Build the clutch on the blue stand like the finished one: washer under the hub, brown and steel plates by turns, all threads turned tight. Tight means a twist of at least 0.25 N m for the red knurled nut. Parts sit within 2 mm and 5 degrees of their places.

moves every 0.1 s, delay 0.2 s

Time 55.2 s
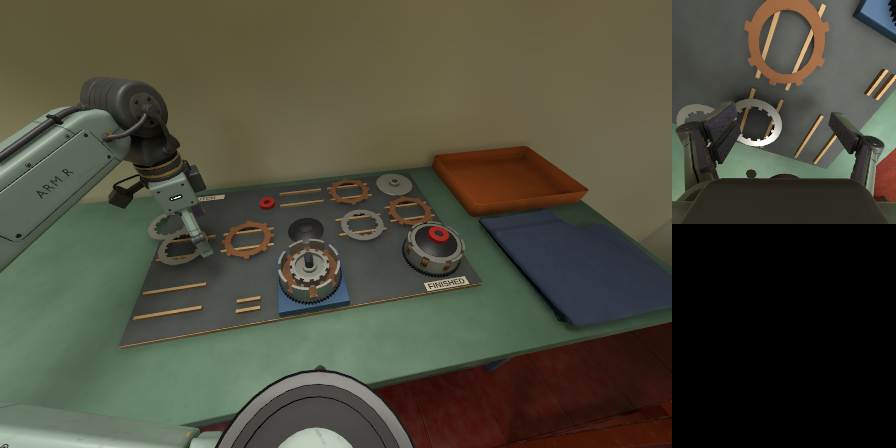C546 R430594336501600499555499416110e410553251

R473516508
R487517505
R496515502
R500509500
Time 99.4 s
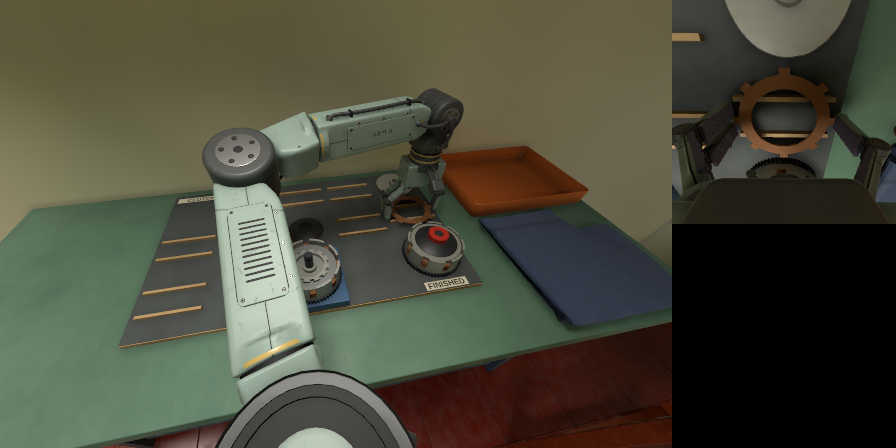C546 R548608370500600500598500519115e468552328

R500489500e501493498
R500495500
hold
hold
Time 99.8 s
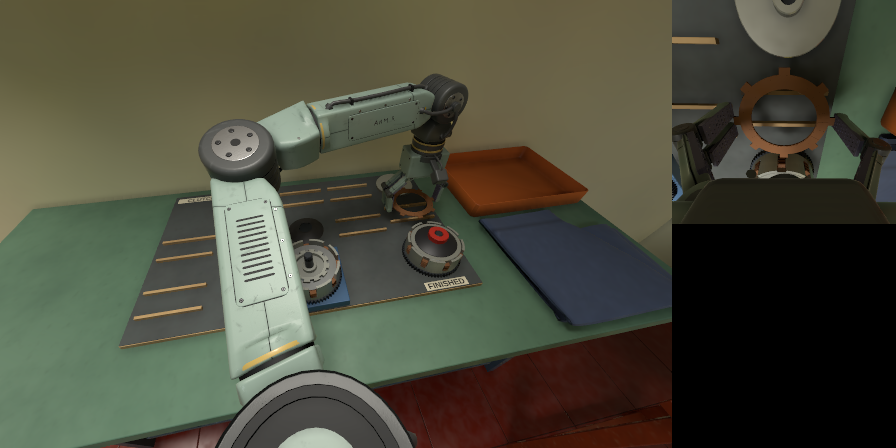C546 R548602370500600500598500519115e468548327

hold
R499494499
R497488497
R490485491
R480486484
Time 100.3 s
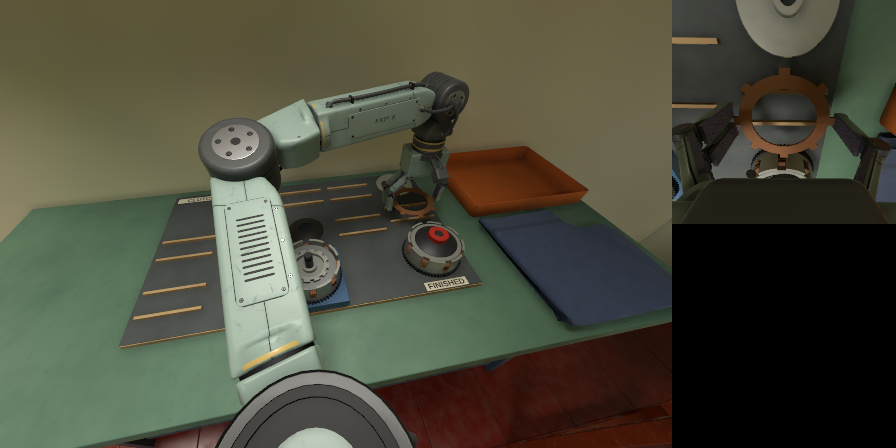C546 R547601370500600500598500519115e468548327

R470488475
R463489469e459492475
R460490466e458492471
R459490465499500500500e459494469
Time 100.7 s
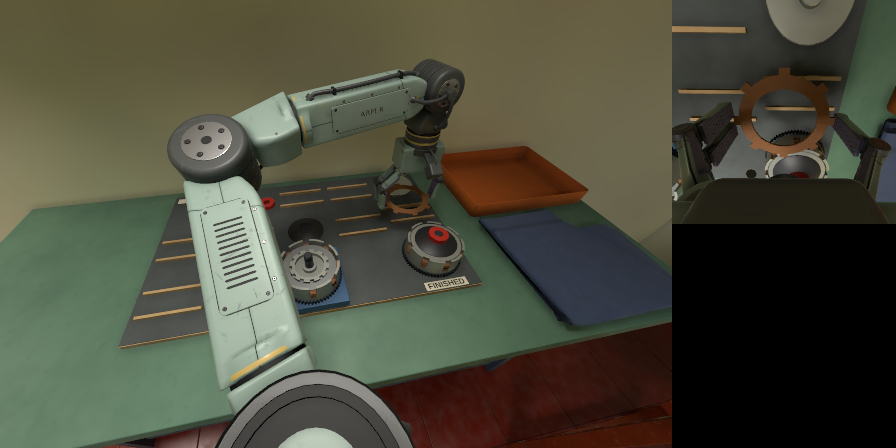C546 R540595363500600501598500519115e460545322

R459490465e460497467
R458489465e462499465
R459490466e465502464
R459491466e466504462
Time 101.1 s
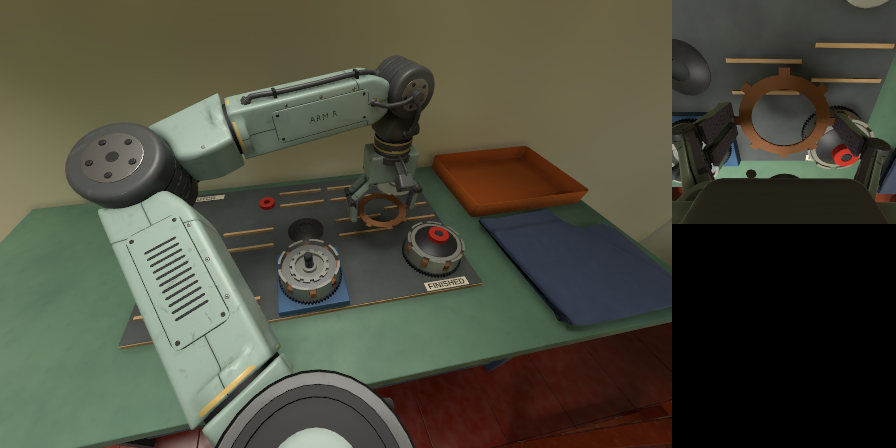C546 R523591349501600501598499519115e442543309

R459493466e467507460
R459495465e469509457
R460497466
R463500469
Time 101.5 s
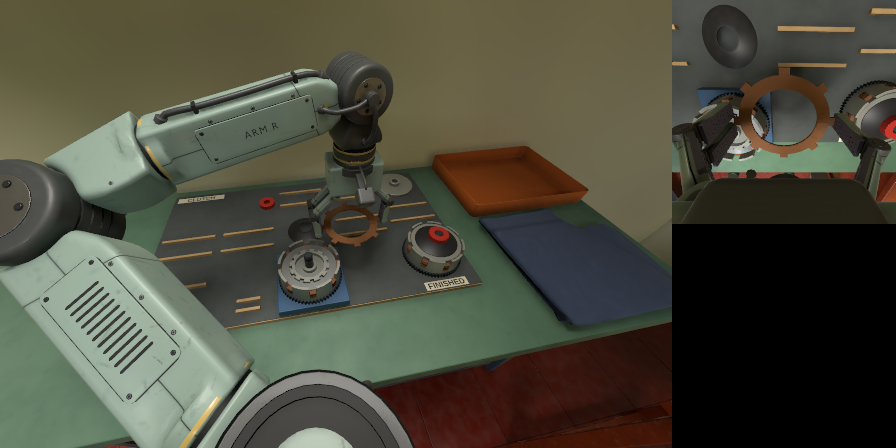C546 R505587334501600501598499519115e427544293

R472506476
R482513485e489505474
R490516492e495496480
R496514497e498494487
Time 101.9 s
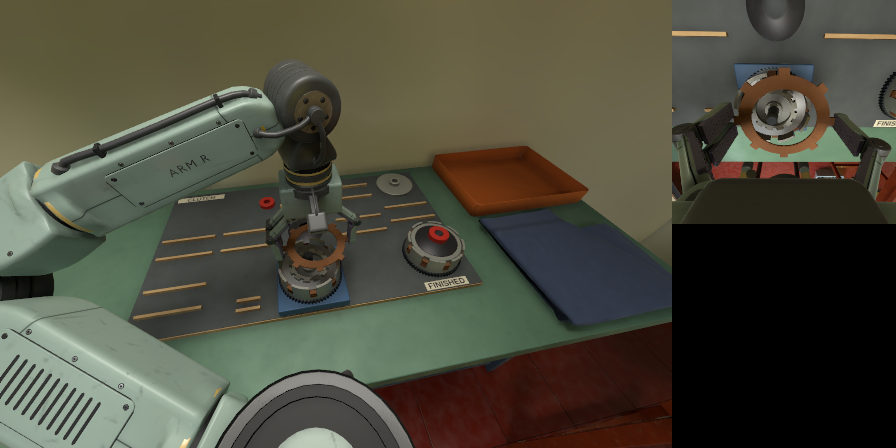C546 R491587322501600501598499519115e416550276

R499508500e500497495
hold
hold
hold
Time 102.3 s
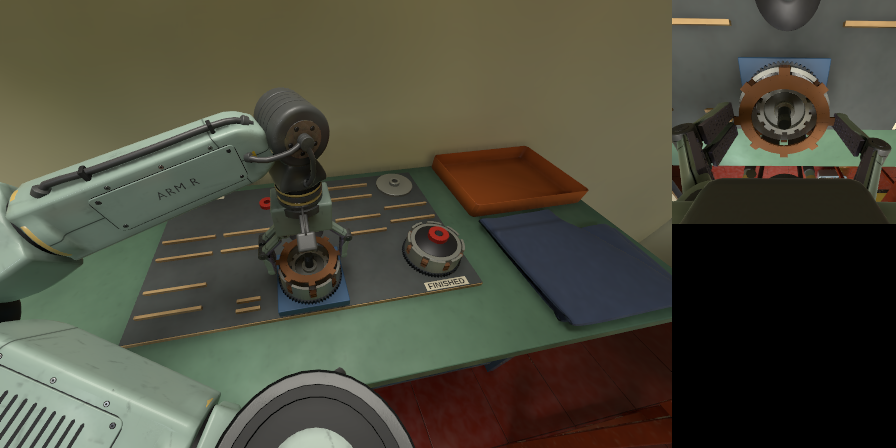C546 R488593319500600500598500519115e415549270

hold
R501503500
R501505500
R501506500
R500504500500500500510
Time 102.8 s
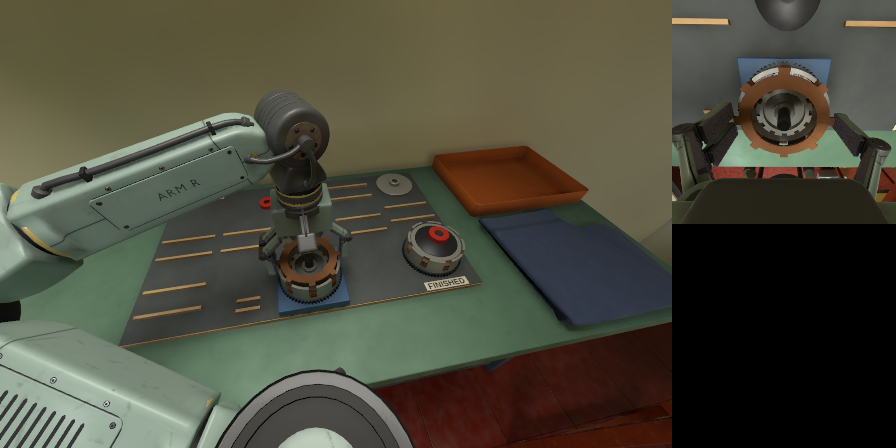C546 R488593319500600500598500519115e414549270

hold
hold
R500500500
hold
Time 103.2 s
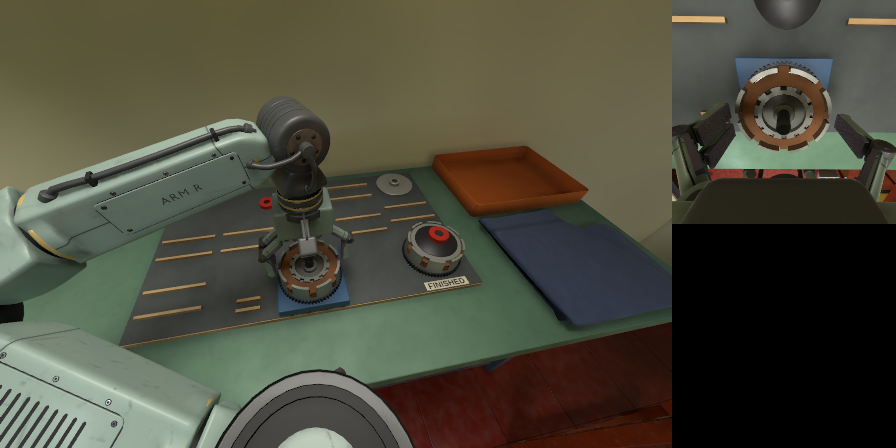C546 R488595319500600500598500519120e414550270

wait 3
R500494500
R500486501500500500460
R501476502500500500460
R504470505500500500460
R511476515500497500460
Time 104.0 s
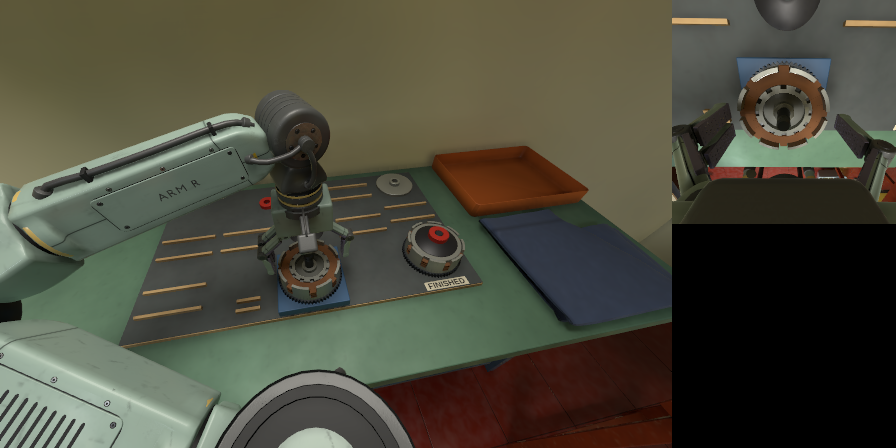C546 R488592320500600500598500519120e415549270

R517487525500493500460e517478522
R525495536500489500460
R529499543500487500460e526489544
R532503547500486500460e528500551
